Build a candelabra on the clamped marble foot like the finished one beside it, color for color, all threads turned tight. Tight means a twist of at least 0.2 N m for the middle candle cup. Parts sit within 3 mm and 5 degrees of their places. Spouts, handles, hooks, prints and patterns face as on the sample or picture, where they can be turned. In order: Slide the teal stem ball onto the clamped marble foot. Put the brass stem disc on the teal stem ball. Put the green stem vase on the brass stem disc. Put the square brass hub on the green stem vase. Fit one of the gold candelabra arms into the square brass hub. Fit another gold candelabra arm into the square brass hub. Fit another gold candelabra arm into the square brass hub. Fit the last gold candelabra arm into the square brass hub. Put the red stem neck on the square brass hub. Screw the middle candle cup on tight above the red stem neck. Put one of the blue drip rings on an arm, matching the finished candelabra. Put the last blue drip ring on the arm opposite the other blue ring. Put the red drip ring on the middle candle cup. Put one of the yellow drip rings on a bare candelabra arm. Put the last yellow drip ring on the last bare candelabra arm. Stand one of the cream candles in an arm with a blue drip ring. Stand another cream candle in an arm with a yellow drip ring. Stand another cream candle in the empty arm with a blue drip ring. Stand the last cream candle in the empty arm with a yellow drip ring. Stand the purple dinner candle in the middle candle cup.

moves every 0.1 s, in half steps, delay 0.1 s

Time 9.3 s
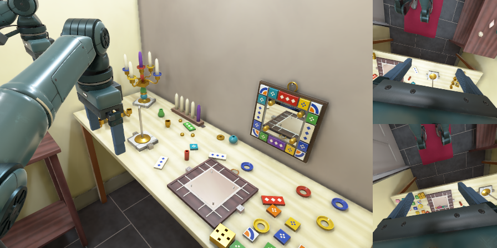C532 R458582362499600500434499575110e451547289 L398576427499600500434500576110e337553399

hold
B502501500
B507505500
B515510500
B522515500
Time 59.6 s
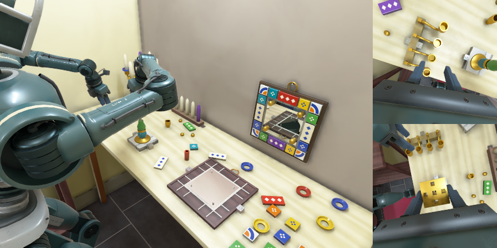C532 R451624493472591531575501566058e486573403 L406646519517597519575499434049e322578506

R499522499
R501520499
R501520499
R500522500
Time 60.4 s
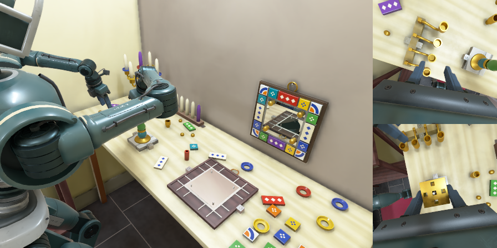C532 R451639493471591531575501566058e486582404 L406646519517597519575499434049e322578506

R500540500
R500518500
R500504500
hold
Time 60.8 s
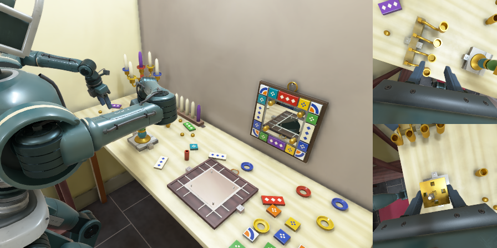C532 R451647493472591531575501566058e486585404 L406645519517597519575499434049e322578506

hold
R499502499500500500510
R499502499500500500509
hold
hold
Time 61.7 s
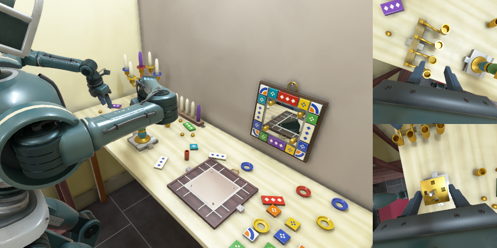C532 R452643491472591531575500566067e488582402 L407646523516596522581500441049e325578507

R544446438 L513512567512432495497
R556460416e557466415 L514512577514418495500
R566476398 L515514581517410498500
R568492394 L512516578517410501490
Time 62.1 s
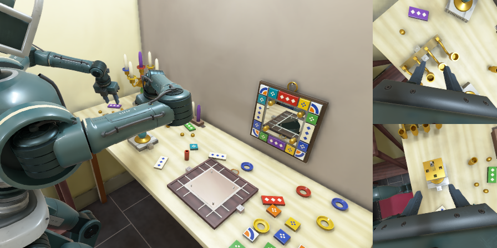C532 R464634474472591532575500566067e499576384 L410649539501593536600501495046e337579511

R568504391499500501500 L510522575517410504483
R567510392 L507526570515414505500e603510508
R568516391e515504437 L508534558514426506500e596516501
R567520392e513510387 L505538544510450505500
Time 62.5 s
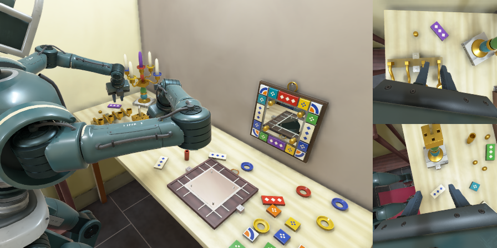C532 R479635451472591531575501566067e507576360 L412655554473588539583501555029e358582513

R567520392e505516381 L502544528506472503500
R568520391 L502538514
R567520392 L503528506500498500500
R565520394 L500518503
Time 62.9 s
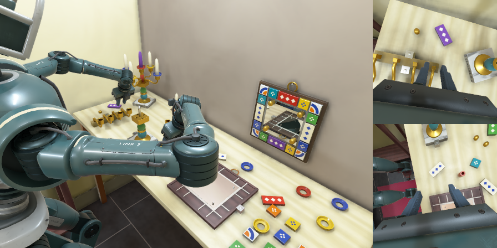C532 R493640427472590532575500566067e506580335 L412663558466587537575501566029e365588512

R565520394 L500510500
R568518394e471502415
R564516401
R558514409
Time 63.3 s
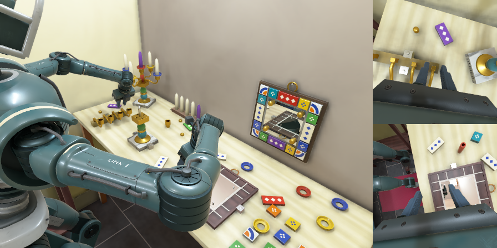C532 R508643404472590532575500566067e500581316 L412664558467587537576501565029e366588512

R545510428
R530504450
R517500474
hold
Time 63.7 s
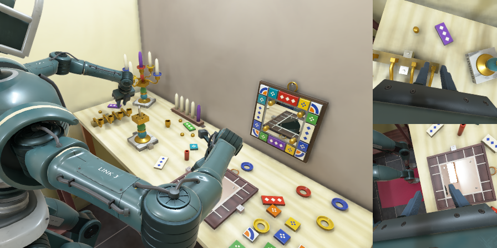C532 R515645393472590532575500566067e496582309 L412664558467587537576501565029e366588512

hold
hold
hold
L500508500
R500500500 L501518499
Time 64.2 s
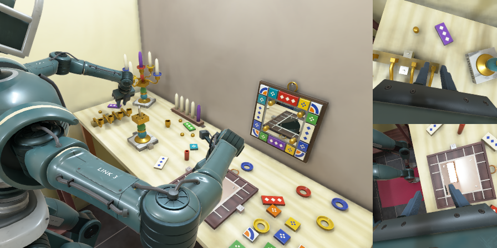C532 R515645393472591532575500566067e496582309 L412665558467587537576501565029e366588512

L501530499
L500536500
L500532500
L500520500
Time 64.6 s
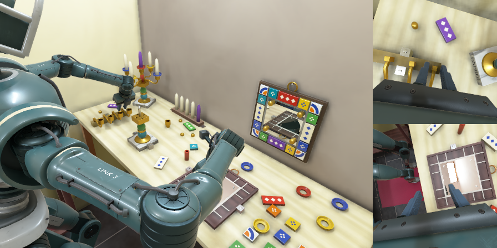C532 R515645393472591532575500566067e496582309 L412672558467587537576501565029e368592511

hold
L500502500
L500500500501500499471
hold
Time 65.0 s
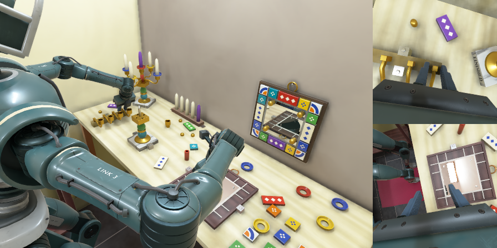C532 R515645393472591532575500566067e496582309 L412673558467587537576501565027e368592511

L500500500500500500500
hold
hold
hold
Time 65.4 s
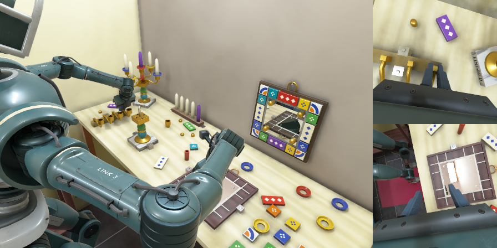C532 R515645393472591532575500566067e496582309 L412673558467587538576501565011e368592511

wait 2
L500486500
L501468499
L503446497
L503430492500504500500
L512414478499516499500e469452507
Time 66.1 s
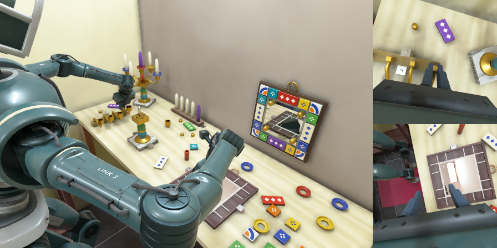C532 R515645393472591532575500566067e496582309 L412665557467587538576500565011e364587512

L523408460499532499500e463448507
L534410442497552500500e460454504
L540418428497566500500e457458501
L547426418499572499500
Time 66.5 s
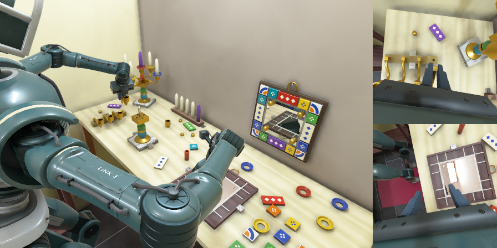C532 R515645393472591532575501566067e496581309 L418646547480587545592501539011e356577513

L550436410497574500500
L553442405497576500500
L555452400497576500500
L555458395497576500500
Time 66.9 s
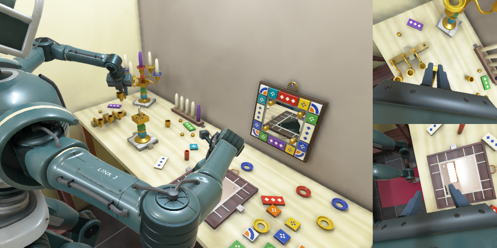C532 R515645393472591532575500566067e496582309 L429632528507588547599500485011e351572513

L555464392497576503500e510480499
L554472393497570503500e523478498
L554482393497562500500e535486497
L546498403497542500500e548494496
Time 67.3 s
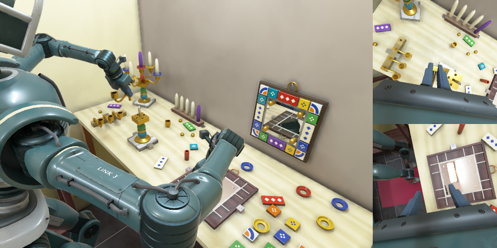C532 R515645393472591532575500566067e496581309 L441625504529589535576500435011e356568512

L537512417499522501500e558496495
L523524446
L511530476
L502524493
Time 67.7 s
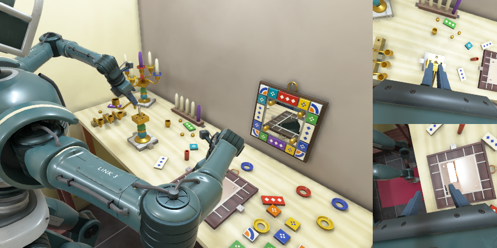C532 R515645393472591532575500566067e496581309 L448628489534589530566500425011e366569511

L500514500
hold
L500500500
hold
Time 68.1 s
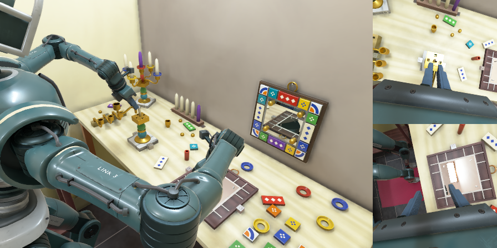C532 R515645393472591532575500566067e496581309 L448631489534589530566500425011e366570512

hold
L499510499
L499524499499502501500
L499530499
L499528499
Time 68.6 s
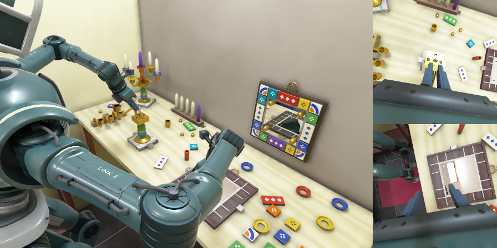C532 R515645393472591532575500566067e496581309 L448635489534589529565500424011e367572512

L500524500
L500522500
L499526499
L499530499
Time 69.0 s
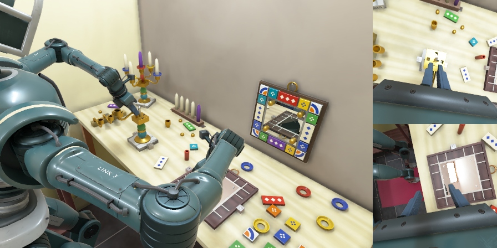C532 R515645393472591532575500566067e496581309 L448640489534589530565500424011e367575512

L500532500
L500532500
L500536500
L500544500
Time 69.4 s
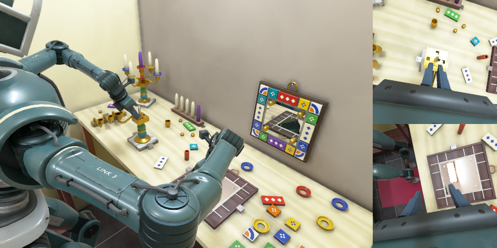C532 R515644392472591532575500566067e496581309 L448643489535589530565500424011e367576512

L500546500
hold
hold
L500534500497500503500
L499522499499500501500
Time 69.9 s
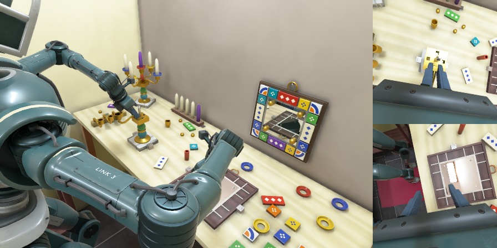C532 R515645392472591532575500566067e496581309 L448643489535588531565500424011e368577512

L499512499
L499502499
L500500500
L500500500500500500510
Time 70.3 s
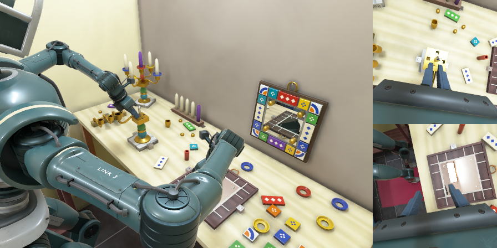C532 R515645393472591532575500566067e496581309 L448643489535588531565500424011e367576512

hold
hold
hold
L500500500499500501500
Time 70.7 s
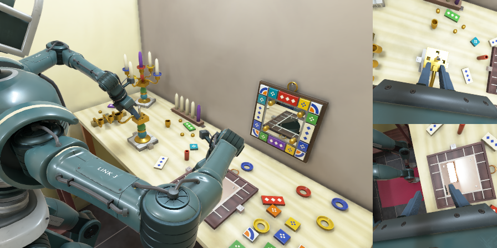C532 R515644393472591532575500566067e496581309 L448643489535588531566500424021e367576512

L501496499493500507500
L501492499487500512500
L499486499481500520500e510478496
L497484500476500527500
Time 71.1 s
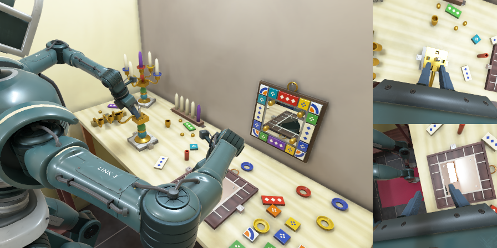C532 R515645393472591532575500566067e496581309 L448641488527594523566500425021e368574512

L497480500476500530500
L497480497475500529500
L499482496478502523500
L497488497484502518500
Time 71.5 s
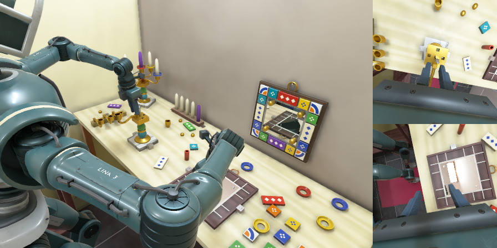C532 R515645393472591532575500566067e496582309 L447637488507600505565500424021e373572510

L499494499493500510500
hold
hold
L500500500500500500479
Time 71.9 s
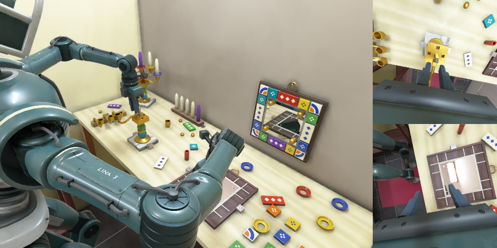C532 R515645393472591532575500566067e496582309 L447636488503600502565500424021e375572510

hold
hold
hold
L500502500
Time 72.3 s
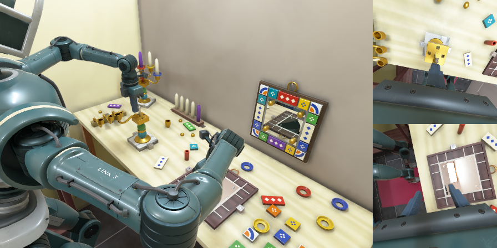C532 R515645393472591532575500566067e496582309 L447636488502600502565500424000e375572510

L500508500
L500516503
L500522503
L500526500
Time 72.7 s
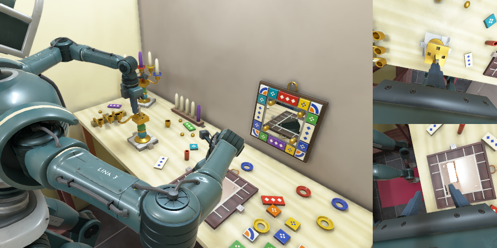C532 R515645393472591532575500566067e496582309 L447639488502600502565500424000e375573510

L500526500
L500532500
L500540500
L501546501
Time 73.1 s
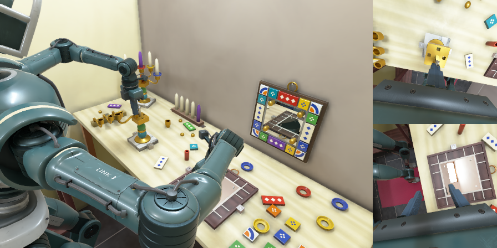C532 R515644392472591532575500566067e496581309 L447639488504600503566500424000e375574510

L501548501
hold
hold
L500534500
L500520500e500498500
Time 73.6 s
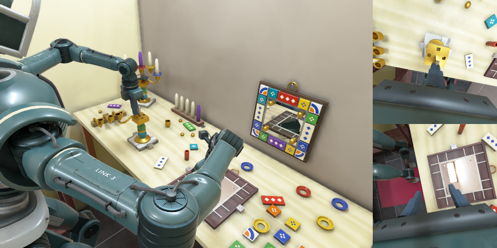C532 R515644392472591532575500566067e496582309 L447639488503600503566500425000e375574510

L500506500
L500492500
L500480500
L499468501
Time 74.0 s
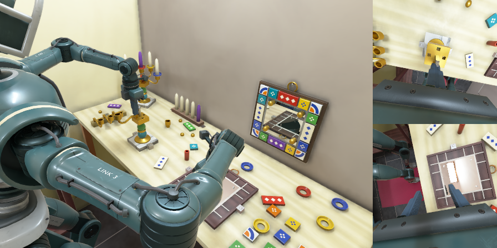C532 R515645393472591532575501566067e496582309 L447638488502600502565500424000e375572510

L488458514500496500500
L477454532500490500500
L461466555500476500500
L446484571500460500510
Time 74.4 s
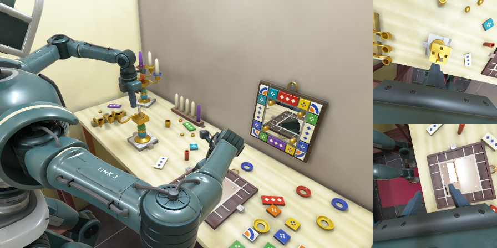C532 R515644393472591532575500566067e496581309 L444629493502600502570500428000e368569511

L437502582500444500509e432500509
L436516587501432499513e432504506
L437526588501428499500e438512503
L436532587501426501515
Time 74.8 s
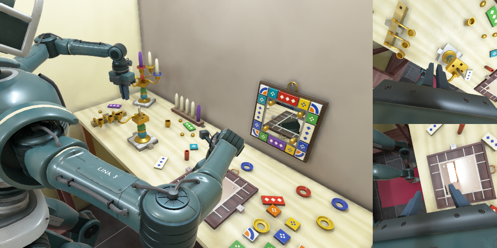C532 R515645393472591532575500566067e496581309 L430630511502600503594500465012e353571513

L437538585501426501500
L440544582501428501505
L439552581503428500500
L442556575503428500500e473514497
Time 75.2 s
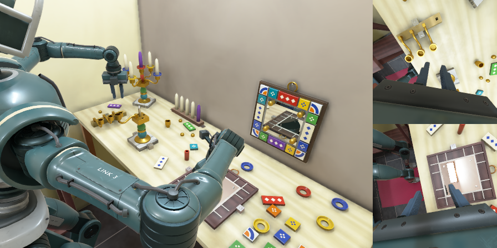C532 R515645393472591532575500566067e496582309 L417639529499600504598501520028e343575512

L446562571501432501500
L453566565501442501500
L461574552500462500500
L470572538500482500500
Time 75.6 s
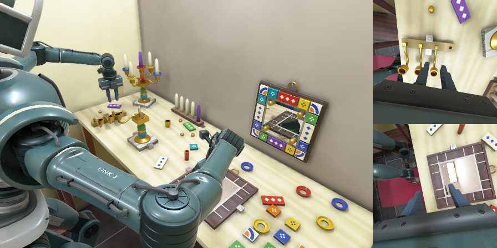C532 R515645393472591532575500566067e496581309 L405653544496600504578501562028e341580512

L484558521
L495542510
L500524503
L500512500501500499500
